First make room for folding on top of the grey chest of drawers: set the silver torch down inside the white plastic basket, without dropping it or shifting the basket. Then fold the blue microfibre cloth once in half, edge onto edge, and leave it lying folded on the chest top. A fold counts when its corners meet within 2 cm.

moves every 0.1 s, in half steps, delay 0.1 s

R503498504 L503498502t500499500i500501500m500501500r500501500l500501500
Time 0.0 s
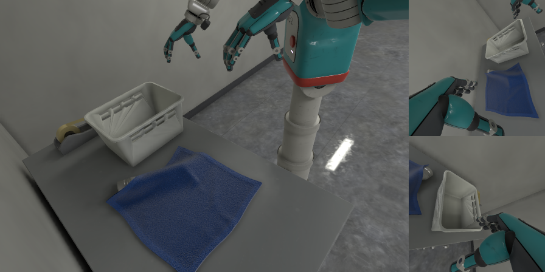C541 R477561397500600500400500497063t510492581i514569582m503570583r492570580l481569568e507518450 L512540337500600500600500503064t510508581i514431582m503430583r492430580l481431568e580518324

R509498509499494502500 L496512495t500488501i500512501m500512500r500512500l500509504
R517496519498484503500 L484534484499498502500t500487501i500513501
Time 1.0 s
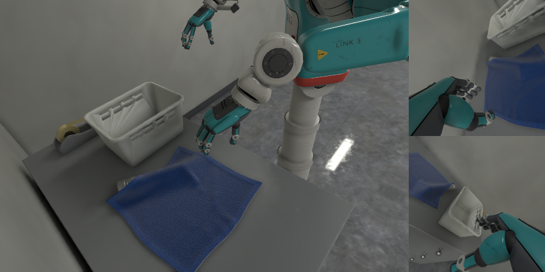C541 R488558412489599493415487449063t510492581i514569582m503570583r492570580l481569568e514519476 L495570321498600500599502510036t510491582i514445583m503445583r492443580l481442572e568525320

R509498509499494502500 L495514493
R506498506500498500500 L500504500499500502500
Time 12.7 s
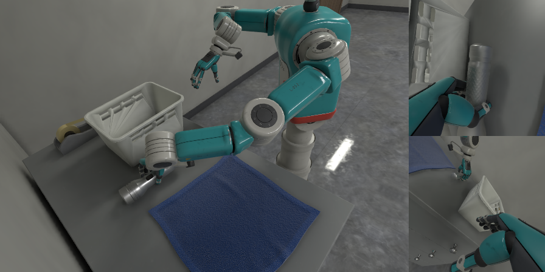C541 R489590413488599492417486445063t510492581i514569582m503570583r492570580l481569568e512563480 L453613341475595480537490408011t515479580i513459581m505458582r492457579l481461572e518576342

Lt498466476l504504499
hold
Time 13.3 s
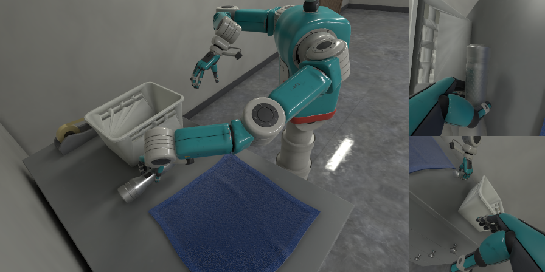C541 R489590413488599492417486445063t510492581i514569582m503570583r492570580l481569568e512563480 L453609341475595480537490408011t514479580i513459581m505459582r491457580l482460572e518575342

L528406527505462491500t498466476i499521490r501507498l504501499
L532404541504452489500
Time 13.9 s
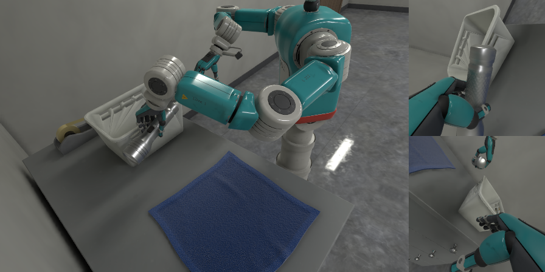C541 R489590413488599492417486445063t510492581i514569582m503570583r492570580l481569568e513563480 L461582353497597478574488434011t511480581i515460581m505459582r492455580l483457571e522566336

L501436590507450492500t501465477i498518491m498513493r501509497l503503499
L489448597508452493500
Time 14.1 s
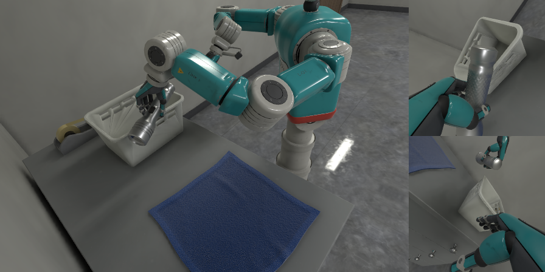C541 R489590413488599492417486445063t510492581i514569582m503570583r492570580l481569568e512563480 L461575362504598480584486448011t511480581i515460582m505459582r492455580l484456571e519562339

L479462600511454497500
L462478593511462504500m503511494l502502500
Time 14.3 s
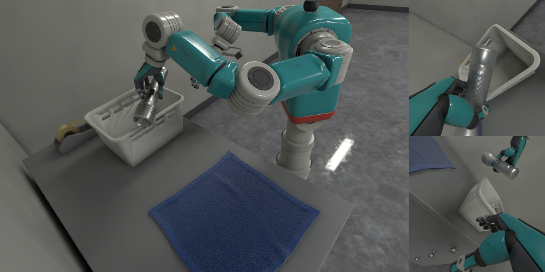C541 R489590413488599492417486445063t510492581i514569582m503570583r492570580l481569568e512563480 L459570372509598485592486463011t510480581i514460581m500459582r491456580l483457571e514558345

L446494580511470509500
L438508550509482512500
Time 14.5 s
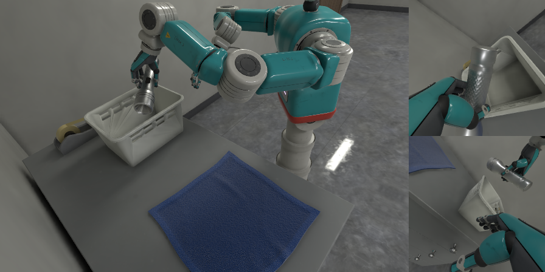C541 R489590414488599492417486445063t510492581i514569582m503570583r492570580l481569568e512563480 L455568382509599490596489475011t510480581i514460581m502459582r492456580l483456571e510556354

L438518516507492516500i499518492m501513493l502504499
L456516494504498514500
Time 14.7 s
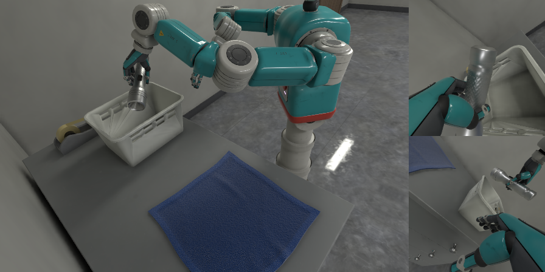C541 R489590414488599492417486445063t510492581i514569582m503570583r492570580l481569568e512563480 L447570387505600493598493480011t510480581i514460581m504459582r492455580l483456572e508554362

L477512487502500508500
L494506490
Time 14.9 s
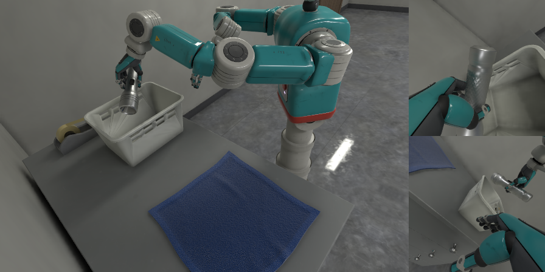C541 R489590414488599492417486445063t510492581i514569582m503570583r492570580l481569568e512563480 L442571386501600495598498481011t510480581i514461581m507459582r492455580l483457571e507554366

L503502495501500503500i499517492m497513492l501504499
hold
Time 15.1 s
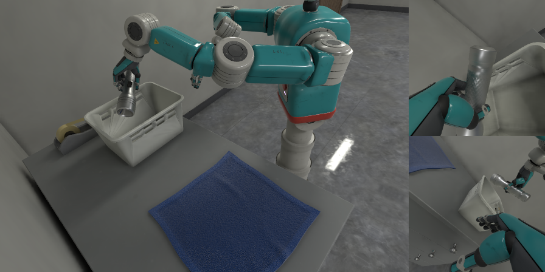C541 R489590414488599492417486445063t510492581i514569582m503570583r492570580l481569568e512563480 L441572386501600495598498481011t510480581i514461581m506459582r492455580l483457571e507554367

hold
Lm503510494l503504499
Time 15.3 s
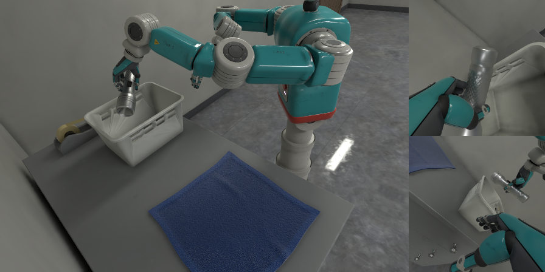C541 R489590414488599492417486445063t510492581i514569582m503570583r492570580l481569568e512563480 L441572385500600495598499481010t510480581i513460581m500460582r491456580l482457571e507554367

hold
L508500498
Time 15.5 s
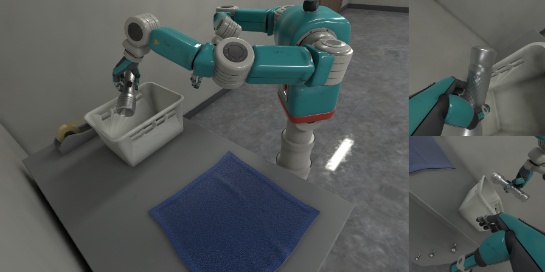C541 R489590414488599492417486445063t510492581i514569582m503570583r492570580l481569568e512563480 L441572385500600495598499481010t510480581i513460581m501459582r491456580l482457571e507554367

L509500496m501512493l502504500
hold
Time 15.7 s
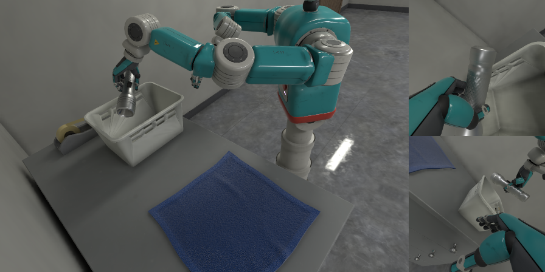C541 R489590414488599492417486445063t510492581i514569582m503570583r492570580l481569568e512563480 L441572385500600495598499481011t510480581i514460581m502459582r492456580l482457571e507554367

hold
L507504499500502500500
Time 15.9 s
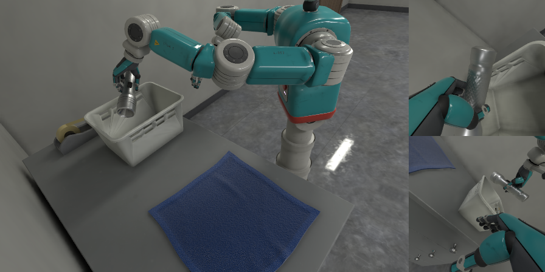C541 R489590414488599492417486445063t510492581i514569582m503570583r492570580l481569568e512563480 L441572385500600495598499481010t510480581i513460581m499460582r491456580l481458572e507555366

L506522501496512500500
L506542501492520498500m504511493r502509497l503505499
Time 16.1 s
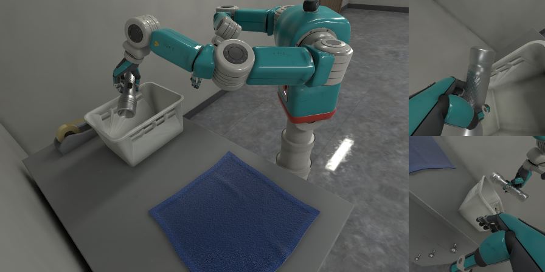C541 R489590414488599492417486445063t510492581i514569582m503570583r492570580l481569568e512563480 L441573385500600495598499479010t510480581i513460581m499460582r491456580l481458572e507555366

L504560500492522498500
L503574499492520498500
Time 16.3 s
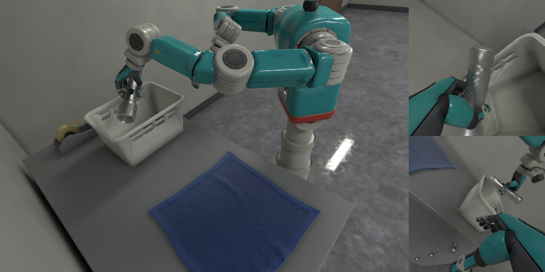C541 R489590414488599492417486445063t510492581i514569582m503570583r492570580l481569568e512563480 L441578385500600492596497471010t510480581i513461581m502459582r492456580l481458572e507557365

L502578501496512500500
L502576501
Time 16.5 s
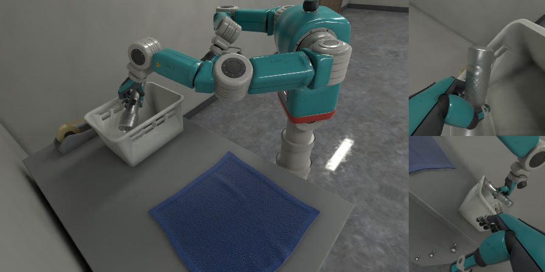C541 R489590414488599492417486445063t510492581i514569582m503570583r492570580l481569568e512563480 L441587385501599489594496465010t510480581i514461581m504459582r492456580l482458572e507562365

L502576501m499512492
L502574501e503528511
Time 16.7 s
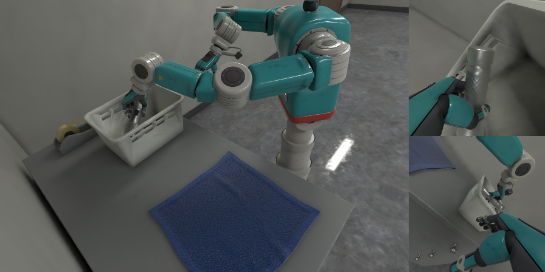C541 R489590414488599492417486445063t510492581i514569582m503570583r492570580l481569568e512563480 L440595385500599489593496464010t510480581i514461581m504459582r492456580l482458572e507566364

L503562502
L504548500
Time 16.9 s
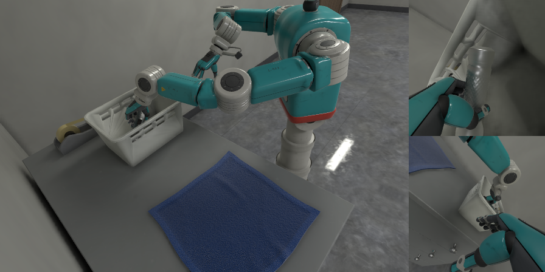C541 R489590414488599492417486445063t510492581i514569582m503570583r492570580l481569568e512563480 L439603385500599489593496464010t510480581i514461581m500460582r492456580l481458572e507570365

L506538501
L506528501
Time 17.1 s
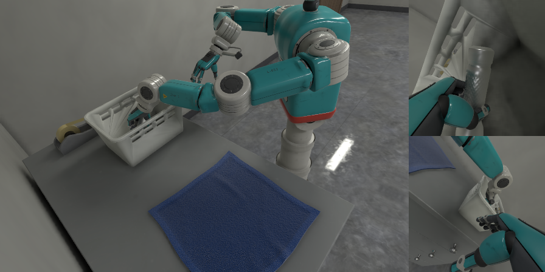C541 R489590414488599492417486445063t510492581i514569582m503570583r492570580l481569568e512563480 L439608385500599489593496464010t510480581i514461581m500460581r492457580l481458572e507572366

L505520498
L505514498t503466478m503511494l502506498
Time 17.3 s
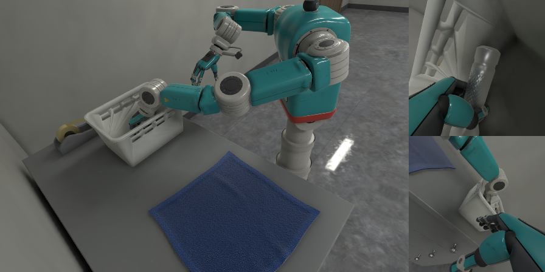C541 R489590414488599492417486445063t510492581i514569582m503570583r492570580l481569568e512563480 L439611385500599489593496464009t509479580i514461581m500461581r492459579l482457572e507573367

hold
L509502500
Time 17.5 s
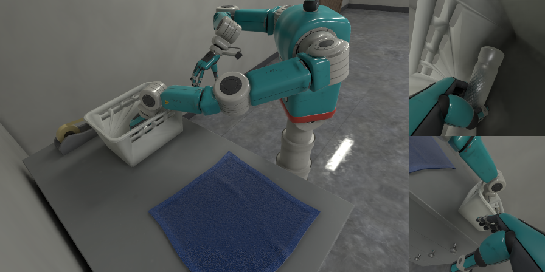C541 R489590414488599492417486445063t510492581i514569582m503570583r492570580l481569568e512563480 L439613385500599489593496465008t509479580i514461581m503461580r493459579l482457572e507574368

hold
hold
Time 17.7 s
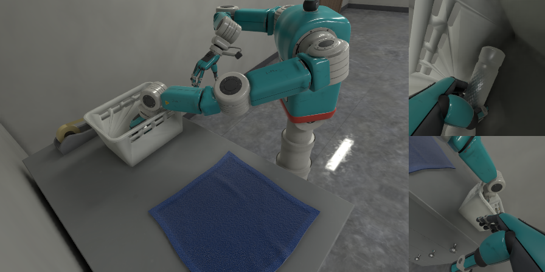C541 R489590414488599492417486445063t510492581i514569582m503570583r492570580l481569568e512563480 L439613385500599489593496465008t509479580i514461581m504462580r493459579l482457571e507574368

Lt504467480m499509495
hold
L507494499
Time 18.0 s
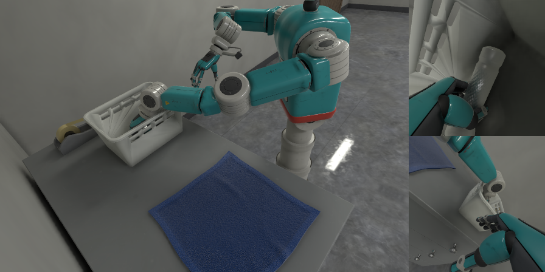C541 R489590414488599492417486445063t510492581i514569582m503570583r492570580l481569568e512563480 L439613385500599489593496465008t509479580i514461581m504462580r493459579l482457571e507574368

hold
hold
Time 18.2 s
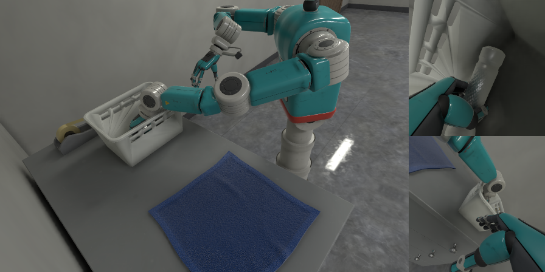C541 R489590414488599492417486445063t510492581i514569582m503570583r492570580l481569568e512563480 L439613385500599489593496465008t510479580i514461581m503462581r493459579l482457571e507574368

hold
Lt501481492i500509497m500505497r500503499l501504499
Lt500501500i500501500m500501500r500501500l500500501
Lt500502500i500498500m500498500r500498500l500498500
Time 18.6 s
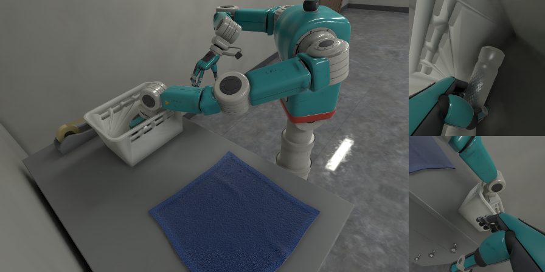C541 R489590414488599492417486445063t510492581i514569582m503570583r492570580l481569568e512563480 L439613385500599489593496464009t510479580i514460581m503462581r493459579l482457571e507574368

Lt499503500i500496500m500496500r500496500l500496500
Lt499509501i500489501m500487501r500491500l500491500
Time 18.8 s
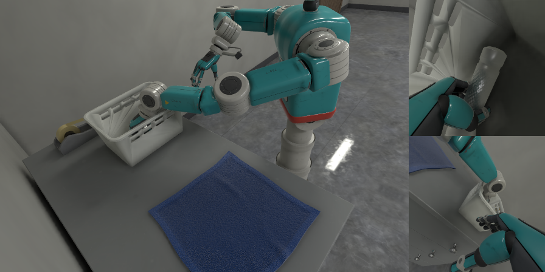C541 R489590414488599492417486445063t510492581i514569582m503570583r492570580l481569568e512563480 L439613385500599489593496464013t510482580i514459582m503460581r493458579l482455572e507574368

L510496499t499518501i500480501m500480501r500483501l499485500
Lt500520501i500484501m499479500r499485500l500488500
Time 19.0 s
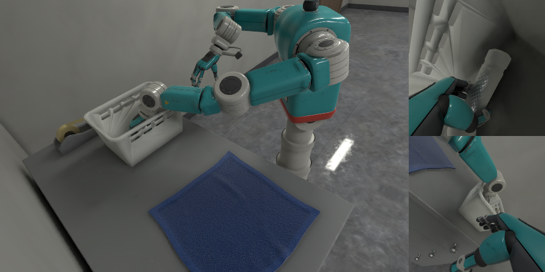C541 R489590414488599492417486445063t510492581i514569582m503570583r492570580l481569568e512563480 L439613385500599489593496464025t509487581i514452582m504453582r493452580l482450572e507574368

Lt501511500i500492500m499488500r499490500
Lt501501500m499498500l500498499
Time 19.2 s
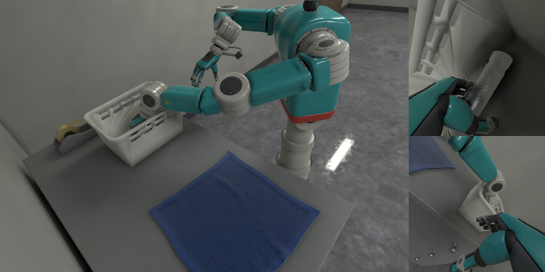C541 R489590414488599492417486445063t510492581i514569582m503570583r492570580l481569568e512563480 L439613385500599489593496464051t509500582i514440583m503439582r492441580l482440572e507574368

hold
hold
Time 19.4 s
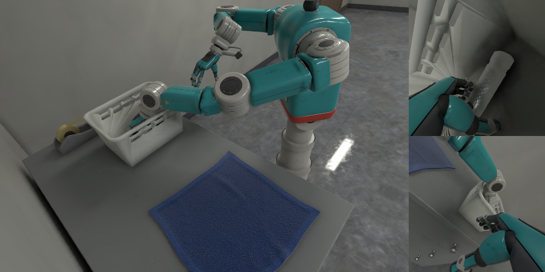C541 R489590414488599492417486445063t510492581i514569582m503570583r492570580l481569568e512563480 L439613385500599489593496465051t510500582i514440583m503438582r492440580l482440572e507574368

hold
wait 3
Le500508512
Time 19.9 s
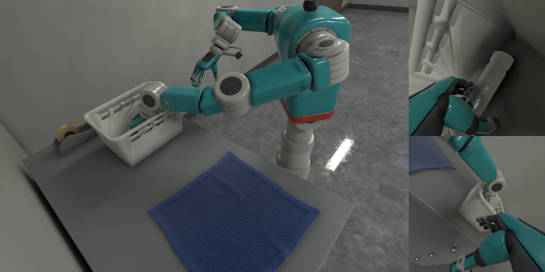C541 R489590414488599492417486445063t510492581i514569582m503570583r492570580l481569568e512563480 L439613385500599489593496464049t510499582i514440583m502440582r492440580l482441572e507574368

hold
Le500512516
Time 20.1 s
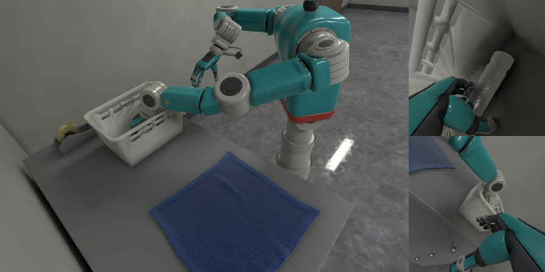C541 R489590414488599492417486445063t510492581i514569582m503570583r492570580l481569568e512563480 L439613385500599489593496464049t510499582i514440583m502440582r492440580l482441572e507575368

hold
Le500512521
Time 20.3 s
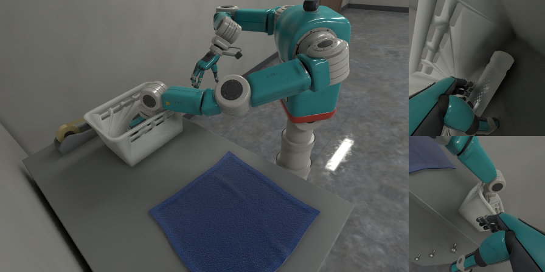C541 R489590414488599492417486445063t510492581i514569582m503570583r492570580l481569568e512563480 L439612385500599489593496464049t510499582i514440583m502440582r492440580l482441572e507576369

hold
Le502508522
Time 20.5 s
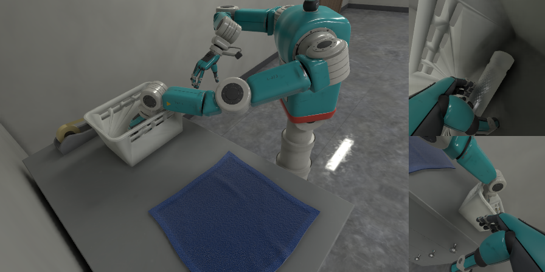C541 R489590414488599492417486445063t510492581i514569582m503570583r492570580l481569568e512563480 L439612385500599489593496464049t510499582i514440583m502440582r492440580l482441572e508578370

Rt500505501i500495501m500495500r500495500l500497502 L507492499
R508502493498498499500 L510474499
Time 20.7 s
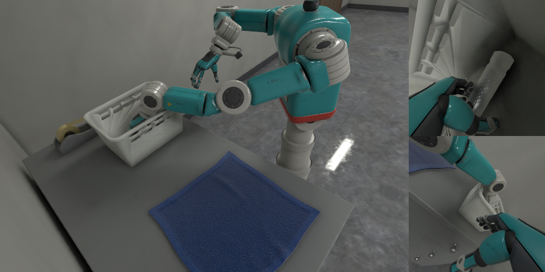C541 R489590414488599492417486445063t510492581i514569582m503570583r492570580l481569568e512563480 L439613385500599489593496464049t510499582i514440583m502440582r492440580l482441572e508579372

R512504486497496498500t500506500i500494500m500495500r500495500l500496502 L508454498
R515504481497494498500t500502500i500498500m500499500r500496500l500496502 L508442498
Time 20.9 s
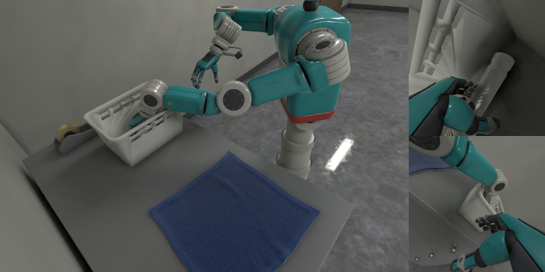C541 R490590413489599492418486445060t510496582i514565583m503566583r492566580l481566569e512563479 L439611385500599489593496464049t510499582i514440583m502440582r492440580l482441572e508579372

R517506477497494498500t500515501i500493501m500496500 L509436496
R520508472497494496500t500502500i500499500m500499500 L511422497
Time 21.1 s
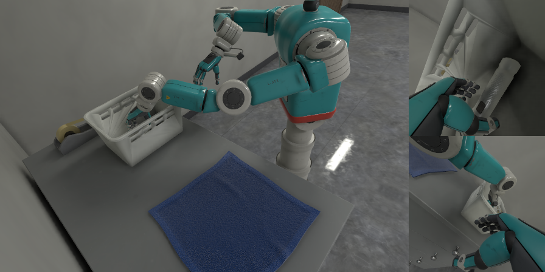C541 R491591411490599490419486444055t510499582i514563583m503565583r492564580l481564570e512564478 L439605385500599489593496464049t510499582i514440583m502440582r492440580l482441572e507577371

R519506470496494495500t501518499i500491500m500495500 L512408495
R518506464495494497500t500497499i500503499m500499500 L514398492503496499500
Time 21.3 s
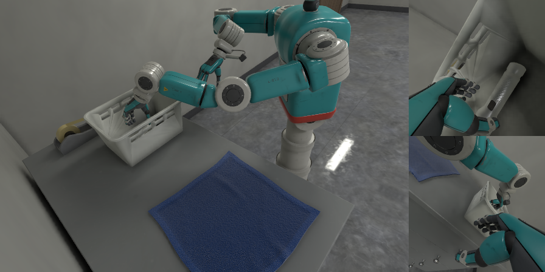C541 R493592408491599489420486442046t510506583i514560584m503563583r492562580l481563571e511565476 L440597385500599489593496464049t510499582i514440583m502440582r492440580l482441572e507574371

R520506461495492497500t500494499i500503499 L522398485505488498500
R521506459495492497500 L542416466513474498500
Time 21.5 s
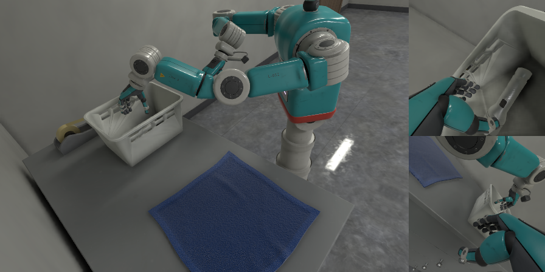C541 R494592405493599487421486440038t510511582i514557583m503561583r492562580l481562571e509565474 L440586384500599490594496465049t510499582i514440583m502440582r492440580l482441572e506568371

R518506460495494497500t500494500 L563440448518466496500
R517506457497494496500 L581468440518466496500
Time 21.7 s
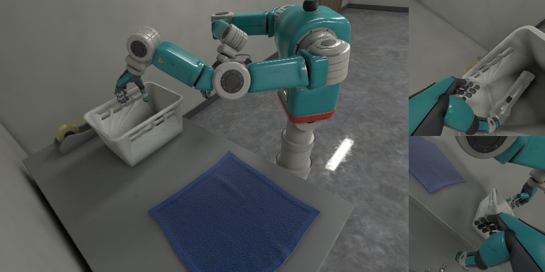C541 R496593401494599485423486438049t510503582i514561583m503561583r492562580l481562571e508566470 L444577381502600494596497473049t510499582i514440583m502440582r492440580l482441572e506566368

R515504456497494496500 L591488436513472498500e525552434
R514504458497494498500 L595502436510476499500e537546422
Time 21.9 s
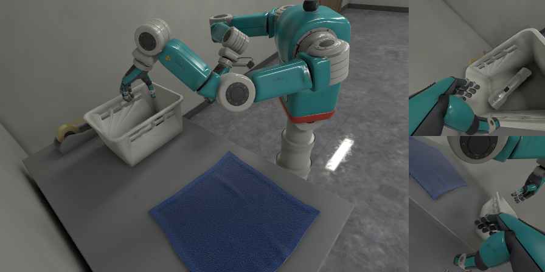C541 R498594396496599483424486437051t510500582i514562582m503562583r492562580l481562571e506567466 L452573375504600501599497485049t510499582i514440583m502440582r492439580l482441572e508571362

R513504459497494498500 L596510439507478499500e549536415
R513504459497494496500 L595514441505480498500e560524412
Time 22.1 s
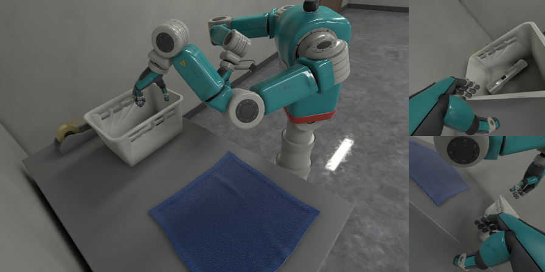C541 R499594391497598482425486435052t510500582i514562582m503562583r492562580l481562571e505568462 L461573368503600505600497494049t510499582i514440583m502440582r492439580l482441572e511576353

R512506458497494496500 L595516441505482498500e575518411
R511506460497494498500 L595520441504484500500e590508413
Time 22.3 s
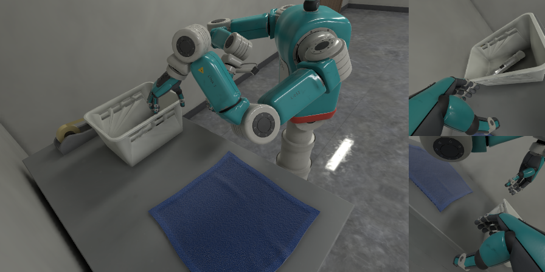C541 R500595386499598481426487434052t510500582i514562582m503562583r492562580l481562571e504568458 L471574361503600508600497502049t510499582i514440583m502440582r492439580l482441572e518579344

R510504462498494499500 L592522446503486499500e606496417
R510504466498494499500 L584520453503486499500e610484430
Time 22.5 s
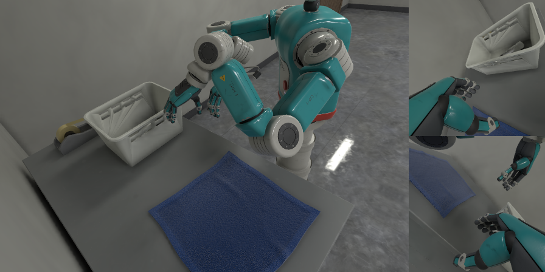C541 R501596382500598480428487432052t510500582i514562582m503562583r492562580l481562571e504569454 L480577354502600510600497508049t510499582i514440583m502440582r492439580l482441572e527581334

R509506468 L573518458503488499500e602486452
R508506470498496499500 L570518461500490500500e586510477
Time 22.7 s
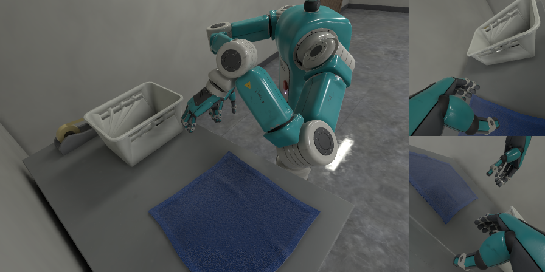C541 R502596378501598480429487431052t510500582i514562582m503562583r492562580l481562571e504569450 L489579349502599511599497513049t510499582i514440583m502440582r492439580l482441572e540579326

R508506470499496497500 L573522458500490500500e568544501
R507508467499494497500 L579526452502486501500e565564515
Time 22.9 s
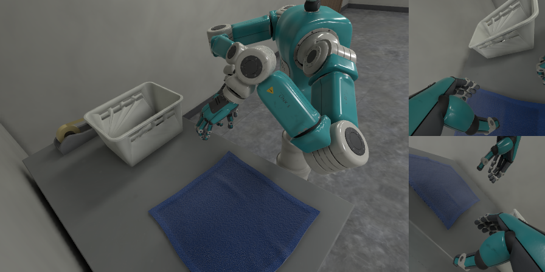C541 R502597374502598480430487430052t510500582i514562582m503562583r492562580l481562571e504570447 L496581345501599511599497517049t510499582i514440583m502440582r492439580l482441572e549579323

R509510464501494498500 L586530447501484503500e571564525
R510512462500494500500 L592532446499484502500e581554531
